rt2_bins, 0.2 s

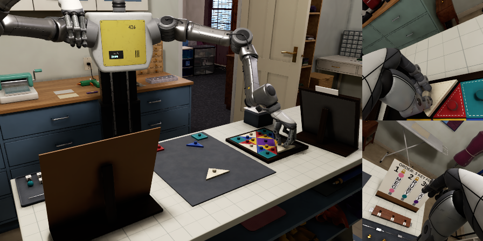R 531 -238 1318, 0 0 -100, 100 0 0, 104, tips 9 -10 133, 25 112 135, 7 113 135, -11 113 131. L 682 555 867, 0 0 -100, -83 -56 0, 7, tips 16 -38 134, 26 -61 135, 7 -60 135, -11 -47 60. Base. Camera 1603 -327 1423, -86 37 -35, 39 92 0

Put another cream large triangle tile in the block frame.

0 128 128 128 128 128 128 0 128 128 128 128 128 128 128 128 128 128 128 128 128 128 122 128 128 128 255 127 128 128 128 128 128 128 128 128 128 128 128 128 128 128
